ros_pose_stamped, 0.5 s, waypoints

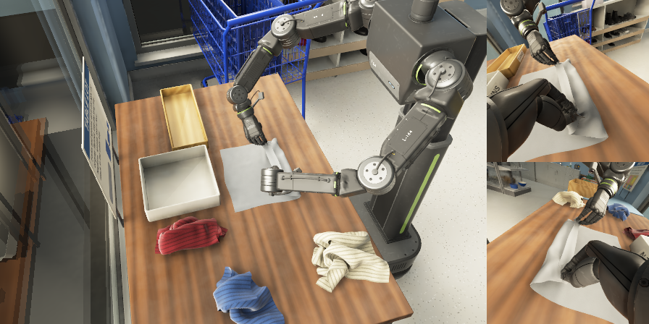R 480 -119 845, -44 -1 -90, 11 99 -6, 0, tips 11 37 103, 14 43 106, 2 43 107, -10 39 102, -23 40 91. L 476 101 846, -44 -2 -90, -13 99 4, 0, tips 12 -30 103, 18 -40 105, 2 -41 107, -10 -38 102, -23 -40 92. Base. Camera 789 919 1906, -14 -66 -74, -97 24 -3
right_pose: {position: {x: 0.4799, y: -0.1187, z: 0.8450}, orientation: {x: -0.063, y: -0.972, z: 0.019, w: 0.227}}
right_gripper: {position: 0.0000}
right_thumb: {thumb_x: 0.0114, thumb_y: 0.0374, thumb_z: 0.1033}
right_index: {index_x: 0.0144, index_y: 0.0433, index_z: 0.1056}
right_middle: {middle_x: 0.0025, middle_y: 0.0430, middle_z: 0.1065}
right_ring: {ring_x: -0.0101, ring_y: 0.0387, ring_z: 0.1021}
right_little: {little_x: -0.0228, little_y: 0.0396, little_z: 0.0913}
left_pose: {position: {x: 0.4760, y: 0.1013, z: 0.8459}, orientation: {x: 0.069, y: -0.971, z: -0.004, w: 0.228}}
left_gripper: {position: 0.0000}
left_thumb: {thumb_x: 0.0117, thumb_y: -0.0303, thumb_z: 0.1033}
left_index: {index_x: 0.0184, index_y: -0.0399, index_z: 0.1048}
left_middle: {middle_x: 0.0023, middle_y: -0.0412, middle_z: 0.1069}
left_ring: {ring_x: -0.0105, ring_y: -0.0378, ring_z: 0.1019}
left_little: {little_x: -0.0235, little_y: -0.0396, little_z: 0.0917}
base: {forward: 0.0000, left: 0.0000, turn_left: 0.000}

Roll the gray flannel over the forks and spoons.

right_pose: {position: {x: 0.4871, y: -0.1206, z: 0.8377}, orientation: {x: -0.064, y: -0.970, z: 0.020, w: 0.232}}
right_thumb: {thumb_x: 0.0152, thumb_y: 0.0555, thumb_z: 0.0943}
right_index: {index_x: 0.0166, index_y: 0.0293, index_z: 0.0998}
right_middle: {middle_x: 0.0040, middle_y: 0.0337, middle_z: 0.1014}
right_ring: {ring_x: -0.0101, ring_y: 0.0386, ring_z: 0.1020}
left_pose: {position: {x: 0.4847, y: 0.1034, z: 0.8405}, orientation: {x: 0.071, y: -0.970, z: -0.008, w: 0.231}}
left_thumb: {thumb_x: 0.0156, thumb_y: -0.0555, thumb_z: 0.0914}
left_index: {index_x: 0.0153, index_y: -0.0232, index_z: 0.0964}
left_middle: {middle_x: 0.0044, middle_y: -0.0301, middle_z: 0.1004}
left_ring: {ring_x: -0.0105, ring_y: -0.0384, ring_z: 0.1017}
left_little: {little_x: -0.0234, little_y: -0.0396, little_z: 0.0917}
base: {forward: 0.0000, left: -0.0001, turn_left: 0.000}
